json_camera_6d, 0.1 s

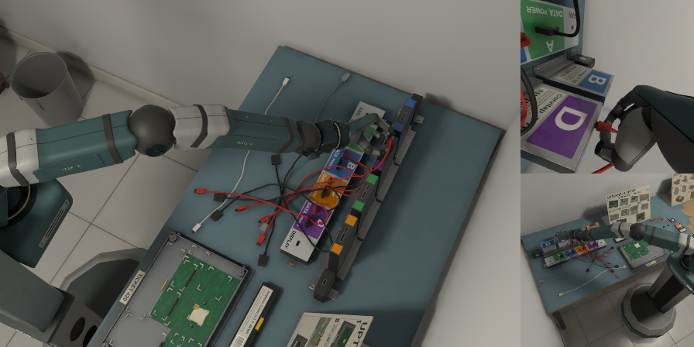R 317 -67 1425, 83 52 21, 46 -85 28, 2, tips 16 34 106, 18 57 109, 6 45 62. Base. Camera 1431, -7 -44 -89
{"arm": {"position": [0.317, -0.067, 1.425], "rotation": [-0.320, 0.135, 0.938, 0.456, -0.845, 0.278], "gripper": 0.002, "thumb": [0.016, 0.034, 0.106], "index": [0.018, 0.057, 0.109], "middle": [0.006, 0.045, 0.062]}, "base": [0.000, 0.000, 0.000]}

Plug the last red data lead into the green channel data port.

{"arm": {"position": [0.316, -0.063, 1.432], "rotation": [-0.329, 0.131, 0.935, 0.457, -0.845, 0.279], "gripper": 0.000, "thumb": [0.020, 0.049, 0.098], "index": [0.022, 0.041, 0.099], "middle": [0.006, 0.044, 0.063]}, "base": [0.000, 0.000, 0.000]}
